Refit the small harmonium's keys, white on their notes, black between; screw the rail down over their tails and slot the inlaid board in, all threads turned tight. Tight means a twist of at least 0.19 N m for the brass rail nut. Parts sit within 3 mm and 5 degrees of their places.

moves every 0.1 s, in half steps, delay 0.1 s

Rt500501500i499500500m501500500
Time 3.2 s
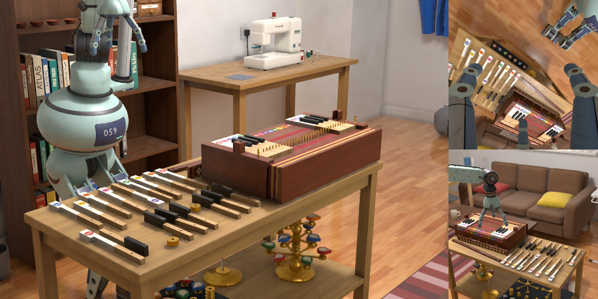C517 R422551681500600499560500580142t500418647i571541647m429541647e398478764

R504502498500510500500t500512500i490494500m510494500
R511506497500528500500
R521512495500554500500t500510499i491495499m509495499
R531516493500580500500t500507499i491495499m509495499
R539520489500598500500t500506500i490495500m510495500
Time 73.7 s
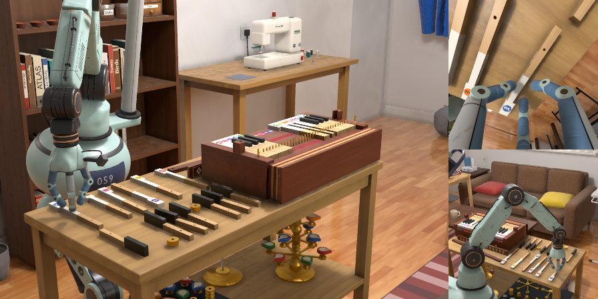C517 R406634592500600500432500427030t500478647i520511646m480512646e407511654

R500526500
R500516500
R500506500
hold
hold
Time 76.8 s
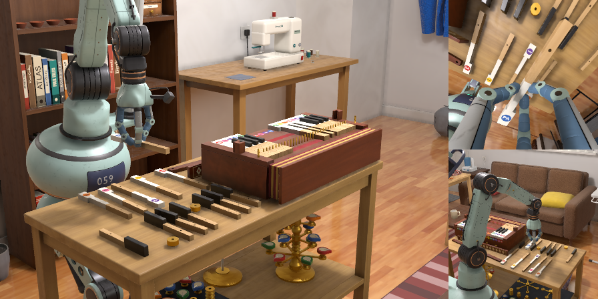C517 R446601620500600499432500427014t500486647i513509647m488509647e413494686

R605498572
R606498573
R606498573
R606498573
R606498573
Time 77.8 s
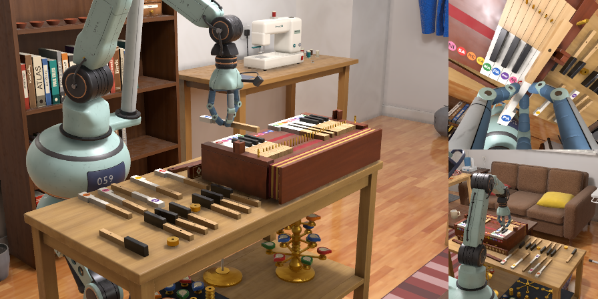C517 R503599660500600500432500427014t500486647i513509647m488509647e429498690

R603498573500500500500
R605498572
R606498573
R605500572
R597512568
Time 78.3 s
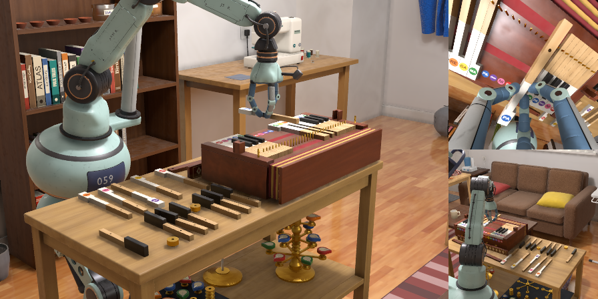C517 R532598679499600500432499427014t500486647i513509647m488509647e448509693

R586524560
R553536539
R522540517
R506526503
hold
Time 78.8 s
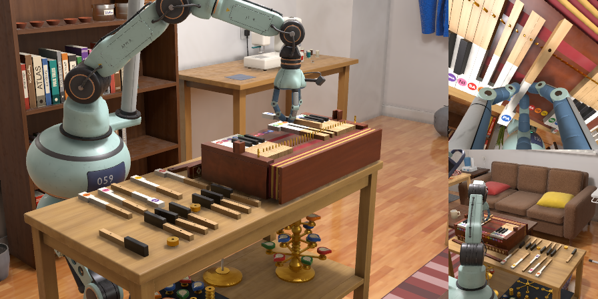C517 R548606690500600500432500427014t500486647i513509647m488509647e464522698

R500500500500500497500
hold
hold
R500506497501500501500
R500512497503500503500
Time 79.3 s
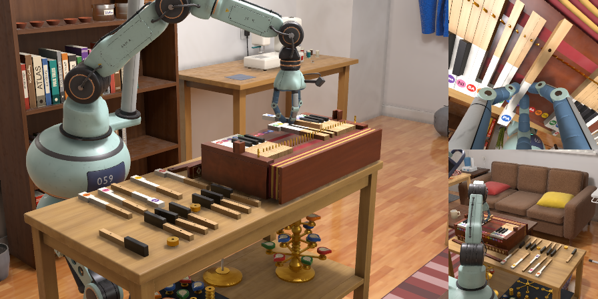C517 R548606690501600500432501427014t500486647i513509647m488509647e463522698

R499514499
R499514499
R500512500
R500512500
R500512500
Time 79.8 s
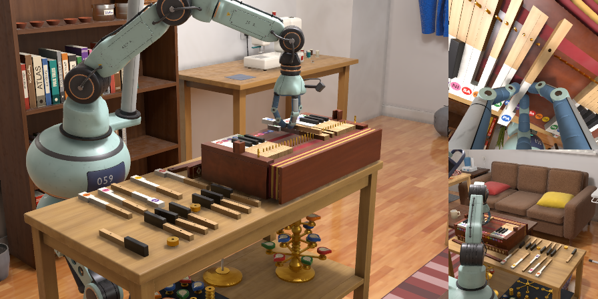C517 R548610690500600501432501427014t500486647i513509647m488509647e464523697

R500512500
R500510500
R500508500
R500504500500502500500
R501502501
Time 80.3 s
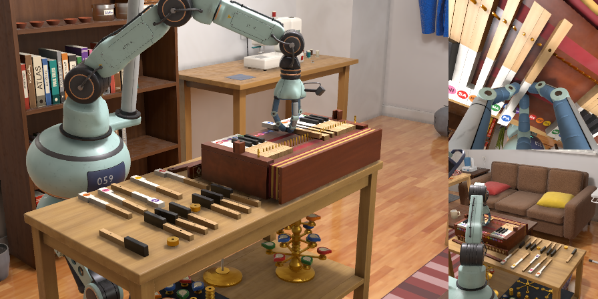C517 R548612690500600501431501427014t500486647i513509647m488509647e465524697

R501500501500502500500
R501500501500504500500
hold
hold
Rt500497500i508504500m491505500
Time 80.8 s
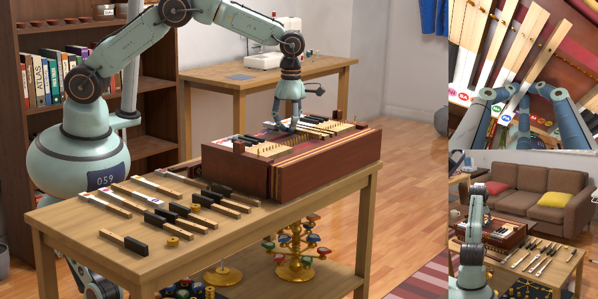C517 R548613690500600501430501429014t500486647i513509647m488509647e465525697

Rt500496500i508505499m492504499
Rt500495500i508504499m492504499
Rt500498500i508504500m491505500
Rt500501500i503501501m496501501
Rt500503500i500499501m499499501
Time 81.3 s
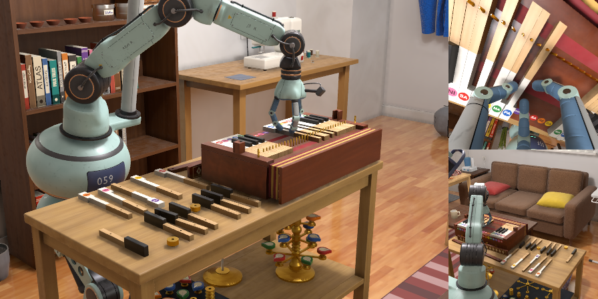C517 R548613690500600501430501429032t500481647i523514646m478515646e465525697

hold
hold
Rt500501500m501499500
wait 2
R499478501500498500500t500493500i498499500m502498500
R493458496500494500500
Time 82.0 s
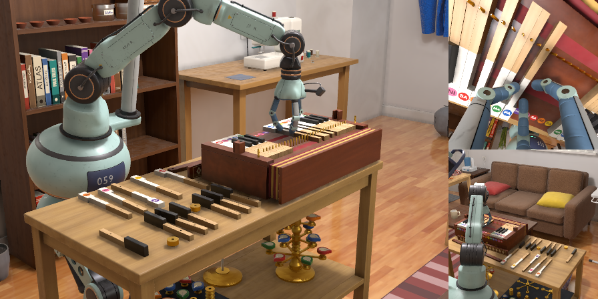C517 R548611690500600501430501428028t500483647i521512647m479512647e465524697

R463452475500468500500
R431458454500440500500
R409474440500422500500
R397494432500412500500
R394504430500406500500
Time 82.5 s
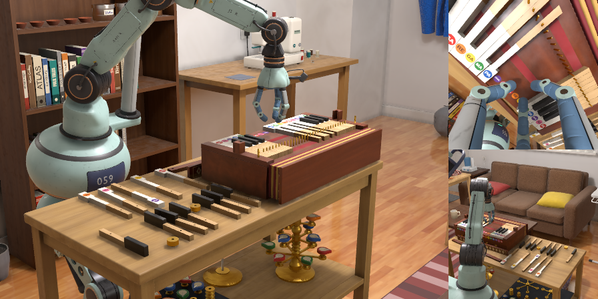C517 R532602680500600501470501404029t500478647i520512646m481511647e453513694

R394504430500406500500
R394504430501406501500
R394506430501404501500
R395506431499406501500
R395506431499406501500
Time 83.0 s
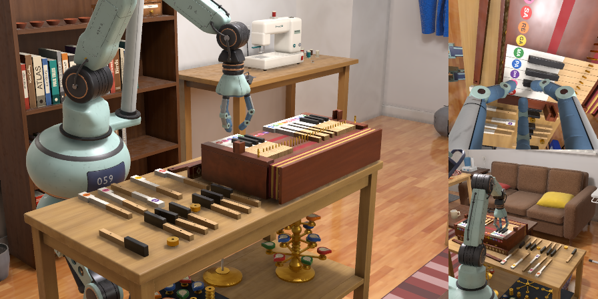C517 R503604661501600501555500417029t500477647i520512646m481511647e434500690

R395504431500406500500
R395504431500406500500
R395506431499406501500
R397508429499408501500
R397514429499408501500
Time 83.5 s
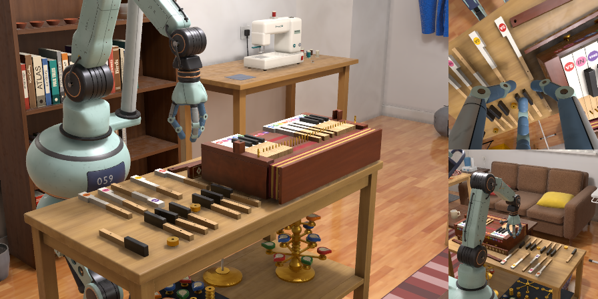C517 R473606642501600500599499490029t500477647i520512646m481511647e420495690

R398524431499408501500
R403544435499412501500
R413564441499422501500
R436584454499440501500
R456598469499458501500
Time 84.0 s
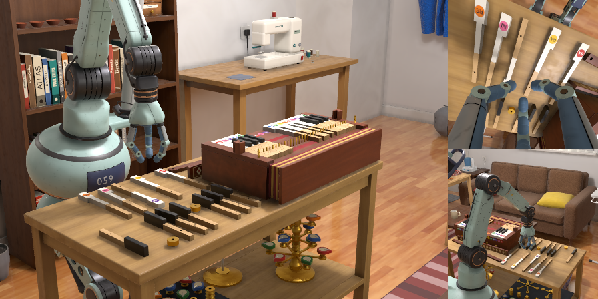C517 R448617626501600500578499563029t500477647i520512646m481511647e416496684

R478584483499478501500
R493558493
R500530500
hold
hold
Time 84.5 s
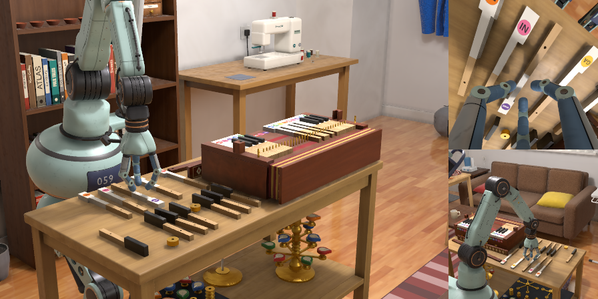C517 R443633623500600500568500573029t500477647i520512646m481511647e421502672

hold
hold
R500510500
R499522501
R499528501
R500526500
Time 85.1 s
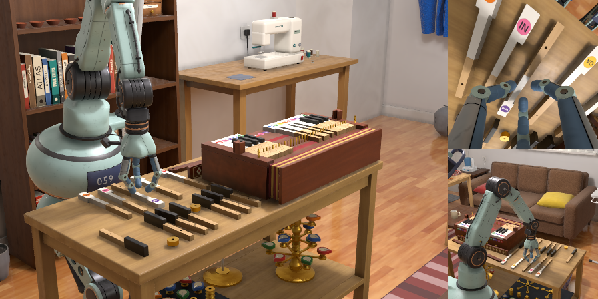C517 R443635623500600500568500573029t500477647i520512646m481511647e422503671

R500516500
hold
hold
hold
Rt500511500i494496500m506497500
hold
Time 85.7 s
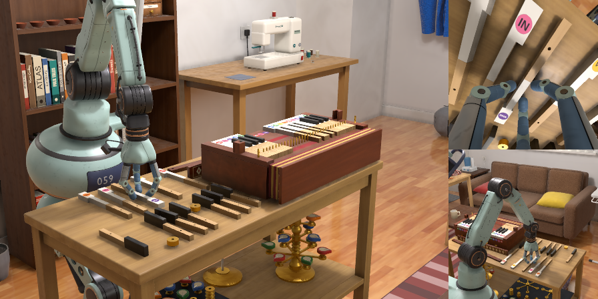C517 R443639623500600500568500573029t500477647i520512646m481511647e423505668

hold
Rt500508498i495497499m505497499
Rt500511496i493495499m506494498
Rt500513495i492493498m507492497
Rt500514493i491490496m507490495
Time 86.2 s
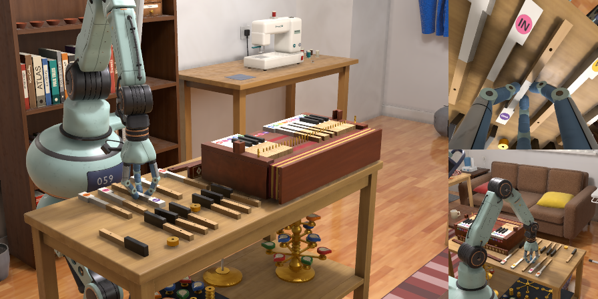C517 R443639623500600500568500573017t500486648i514510648m486510648e423505668

Rt500515492i493488495m507488494
Rt500517489i494486493m506486493
hold
hold
hold
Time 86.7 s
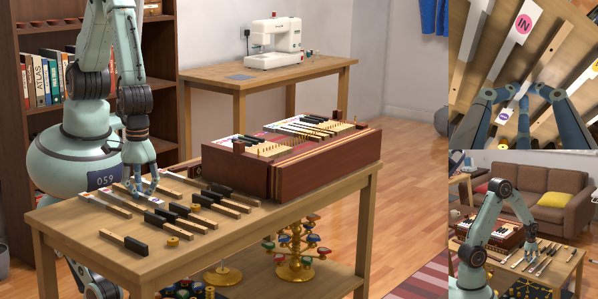C517 R443639623500600500568500573014t500486647i512509647m487509646e423505668

R500482500
R501458501500502500500
R509426505500508500500
R522402514500518500500
R547398528500542500500
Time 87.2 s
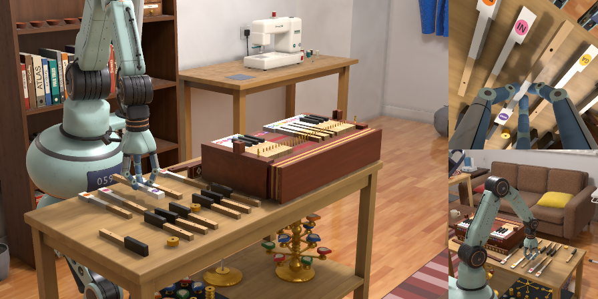C517 R444630624500600500570500571014t500486647i512509647m487508646e420501674

R572410545500566500500
R591434557500582500500
R603454565500594500500
R610470569501600499500
R612484570501602499500
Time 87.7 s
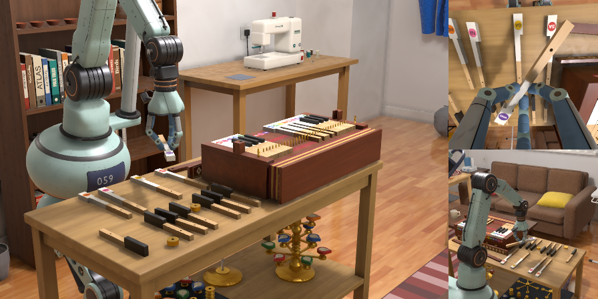C517 R467608638500600499600500506014t500486647i512509647m487508646e418495689

R613492571501604499500
R615494573501604499500
R615496573501604499500
R615496573501602499500
R616496574500604497500
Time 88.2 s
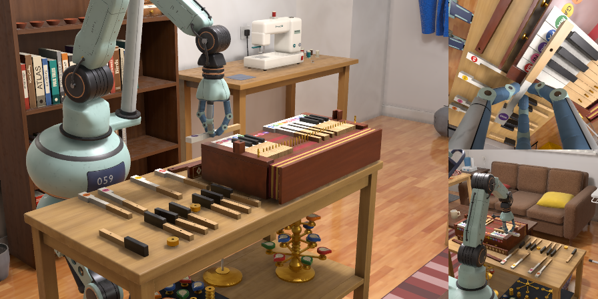C517 R495605655499600499569500428014t500486647i512509647m487508646e428498689

R615496573500604497500
R615496573500604497500
R616498571500604497500
R612500570501602499500
R603502565501594499500
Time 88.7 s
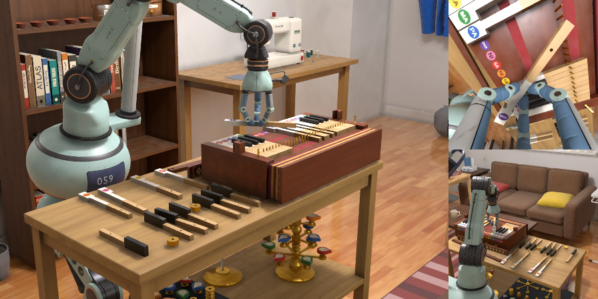C517 R529603676500600499470499405014t500486647i512509647m487508646e451511693

R575512548500568497500
R544522529500540497500
R519516512501520499500
R506506503
hold
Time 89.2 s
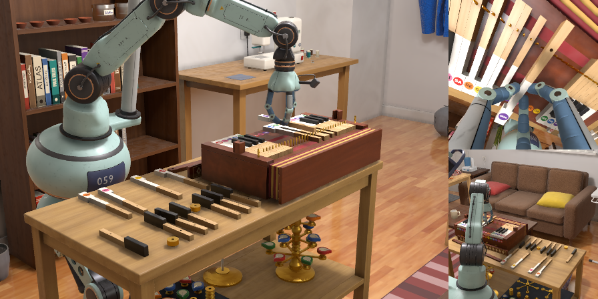C517 R543606685500600500432500427014t500486647i512509647m487508646e460519696

hold
R497506500501494496500
R496512499503490494500
R497512497
R500512500
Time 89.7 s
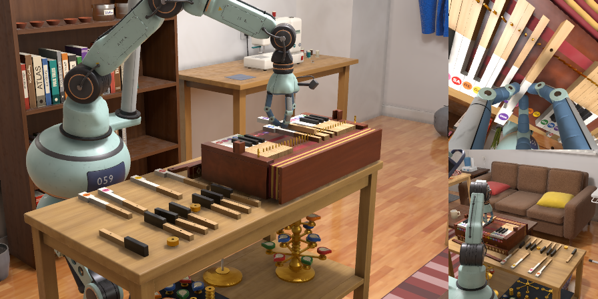C517 R543608685503600501435503424014t500486647i512509647m487508646e459518695

R501514501
R500512500
R500512500
R500512500
R500510500
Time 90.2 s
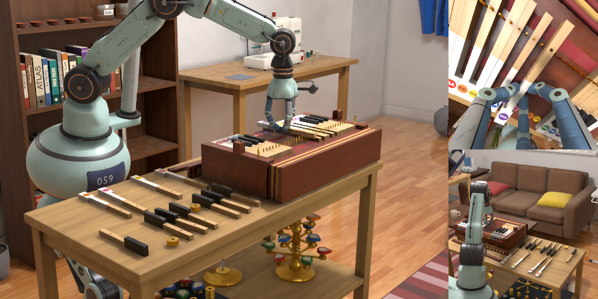C517 R543611685503600501435503424014t500486647i512509647m487508646e460519695

R500508500
R500506500500502500500
R500502500500504500500
R501500501
R501500501500502500500
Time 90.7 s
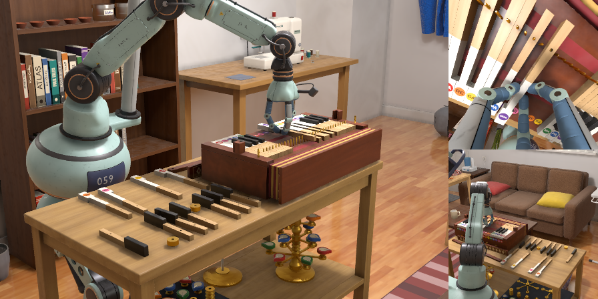C517 R543613685503600501433503426014t500486647i512509647m487508646e460520695

hold
hold
Rt500497500i509505500m491505500
Rt500496500i508504499m492504499
Rt500495500i508504499m492504499
Rt500497500i509505499m492505499
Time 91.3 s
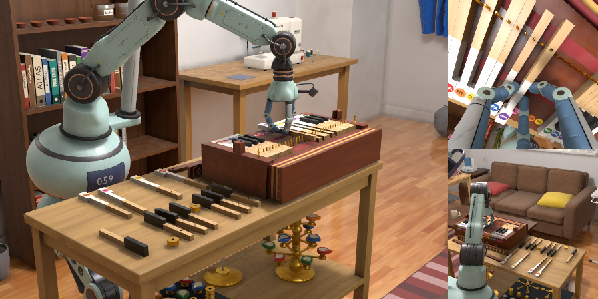C517 R543613685503600501433503426023t500483647i516511646m482511646e461520695

Rt500501500i504502501m497502501
Rt500503500i501500502m500500502
Ri499498501
Rt500502500
Rm501499500
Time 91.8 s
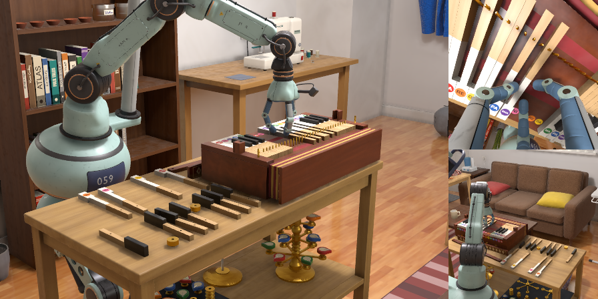C517 R543613685503600501433503426030t500483647i522513647m478513647e461520695

Ri499499500
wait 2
R500476500t500493500i498499500m502498500
R494452497
R466436481
R437434460500502500500
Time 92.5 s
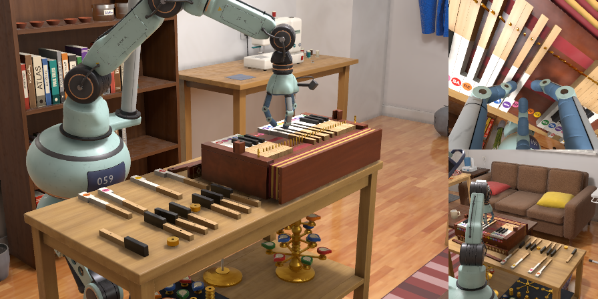C517 R542606685503600501433503426030t500478647i520512647m480511647e459518695

R410458441
R394488432
R388510430500502503500
R387518429
R388520427
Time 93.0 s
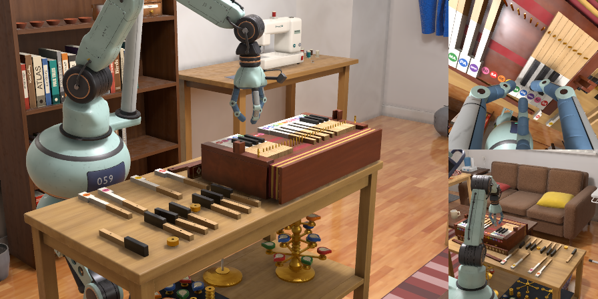C517 R515600668503600501432503427030t500477647i520512647m480511647e440503691

R390520428499502501500
R388520430
R388520430
R390520428499502504500
R390520428
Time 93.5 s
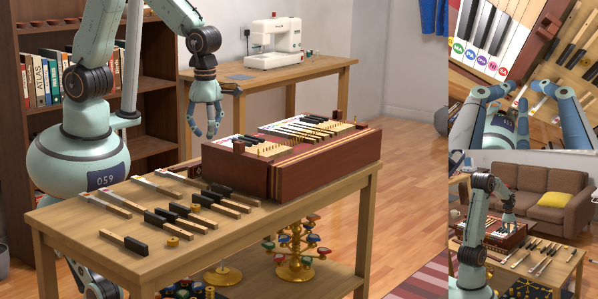C517 R484606649503600501431503428030t500477647i520512647m480511647e424496690

R391520430
R390520428499502501500
R388520427
R390522428
R391530427497502503500
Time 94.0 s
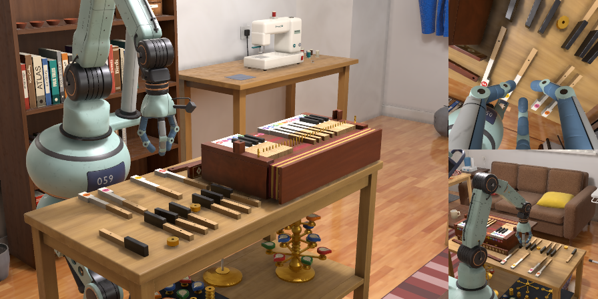C517 R454611630502600501430502429030t500477647i520512647m480511647e416495687

R395540431
R412564443
R432584456
R463578472
R487560488
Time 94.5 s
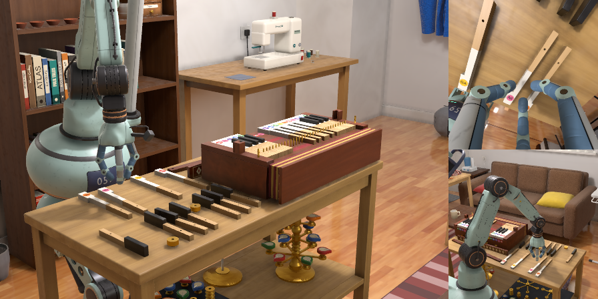C517 R430627615501600500429501430030t500477647i520512647m480511647e415499674

R497532497
hold
hold
hold
R504512498500502500500
R505524497
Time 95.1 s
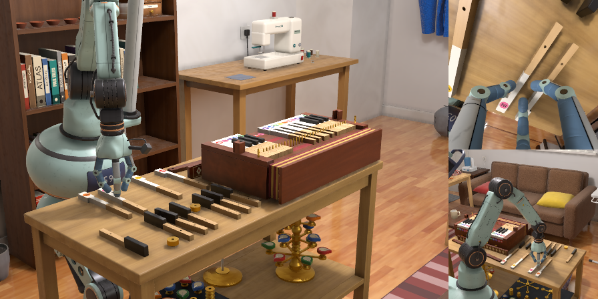C517 R429633615500600500429500430030t500477647i520512647m480511647e416503668

R504528498
R500526500
R500516500
hold
hold
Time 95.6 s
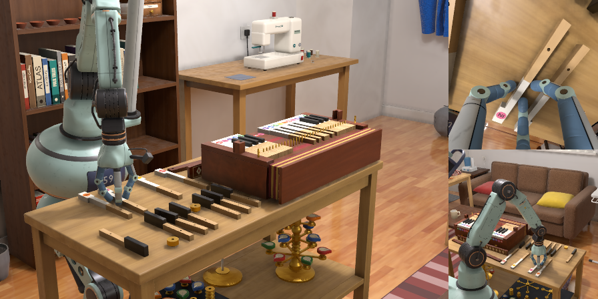C517 R430639614500600500428500430030t500477647i520512647m480511647e418506664

hold
Rt500511500i494496500m506497500
hold
hold
Rt500507498i495497499m505496499
Rt500510496i494495498m507494498
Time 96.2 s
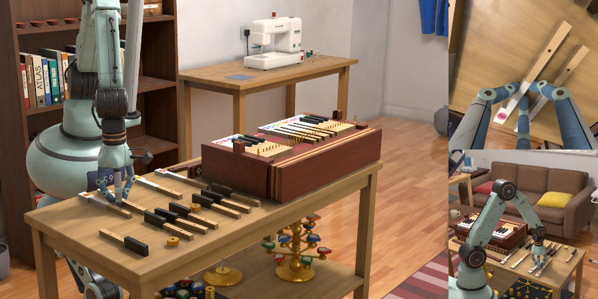C517 R430639614500600500428500430019t500485648i515510647m485510647e418506664

Rt500513495i493493498m508492497
Rt500515493i493491497m508490496
Rt500517492i493489496m507489495
Rt500518490i494487494m506487493
hold
hold
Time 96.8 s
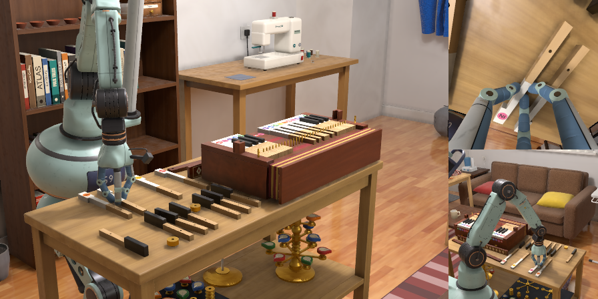C517 R430639614500600500428500430014t500486648i512509647m488509647e418506664

hold
R500484500
R501462501
R504434504
R512410508
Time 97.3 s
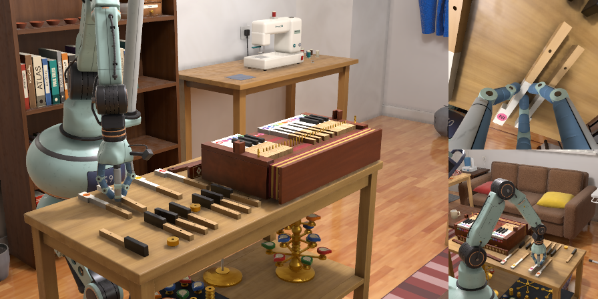C517 R430635614500600500428500430014t500486648i512509647m488509646e417504666

R529398518
R550398531
R569416543
R585432552
R595452558501498501500
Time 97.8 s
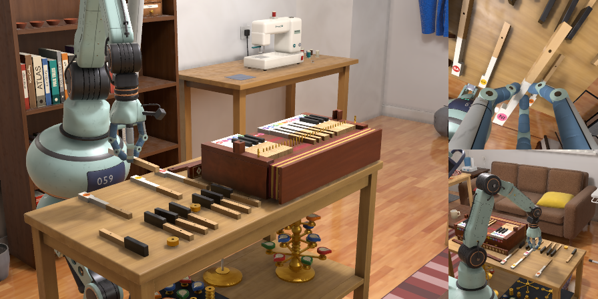C517 R440610621500600499428500430014t500486648i512509647m488509646e413495685

R600466562
R603478562501498499500
R606486565
R606492565
R606496565
